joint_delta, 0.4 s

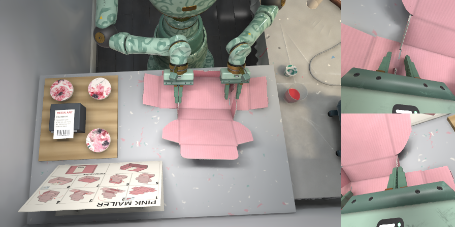R joints 43 24 -64 109 37 -111 109, 511 -114 85, 69 -12 -71, -18 -98 0, 2. L joints 28 22 -45 102 32 -85 65, 517 115 27, 62 -10 -78, -16 -99 0, 36. Torso joints 379. Base. Camera 820 -188 1086, -25 3 -97, 18 98 -1

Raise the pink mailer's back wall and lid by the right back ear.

R454502482518482498515501 L496502495489480527498500 T499 B500500500
